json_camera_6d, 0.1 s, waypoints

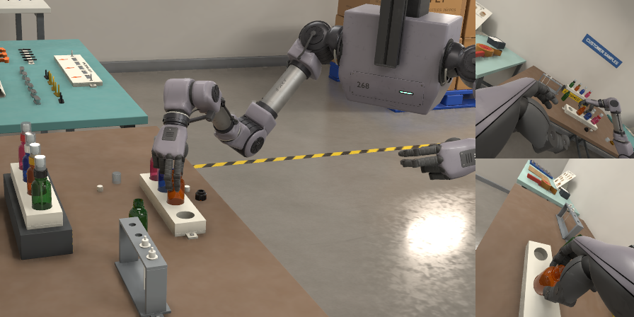R -149 58 1839, -3 94 34, -14 33 -93, 34, tips 15 21 124, 23 70 125, 5 70 125, -12 43 56, -28 40 51. L 384 -10 1631, -69 6 72, 70 -22 68, 62, tips 15 -8 124, 24 -86 126, 5 -85 125, -11 -40 66, -27 -37 59. Base. Camera 787, 5 -94 -35
{"right": {"position": [-0.149, 0.058, 1.839], "rotation": [0.989, 0.078, -0.125, -0.144, 0.330, -0.933], "gripper": 0.034, "thumb": [0.015, 0.021, 0.124], "index": [0.023, 0.070, 0.125], "middle": [0.005, 0.070, 0.125], "ring": [-0.012, 0.043, 0.056], "little": [-0.028, 0.040, 0.051]}, "left": {"position": [0.384, -0.010, 1.631], "rotation": [-0.195, -0.975, -0.111, 0.696, -0.217, 0.685], "gripper": 0.062, "thumb": [0.015, -0.008, 0.124], "index": [0.024, -0.086, 0.126], "middle": [0.005, -0.085, 0.125], "ring": [-0.011, -0.040, 0.066], "little": [-0.027, -0.037, 0.059]}, "base": [0.000, 0.000, 0.000]}

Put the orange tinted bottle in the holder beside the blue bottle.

{"right": {"position": [-0.149, 0.059, 1.839], "rotation": [0.989, 0.078, -0.126, -0.145, 0.331, -0.933], "gripper": 0.039, "thumb": [0.015, 0.018, 0.124], "index": [0.023, 0.072, 0.126], "middle": [0.005, 0.072, 0.126], "ring": [-0.012, 0.042, 0.056], "little": [-0.027, 0.039, 0.052]}, "left": {"position": [0.384, -0.010, 1.631], "rotation": [-0.189, -0.976, -0.106, 0.691, -0.209, 0.692], "gripper": 0.062, "thumb": [0.015, -0.009, 0.124], "index": [0.024, -0.085, 0.126], "middle": [0.005, -0.086, 0.125], "ring": [-0.011, -0.040, 0.066], "little": [-0.027, -0.038, 0.059]}, "base": [0.000, 0.000, 0.000]}
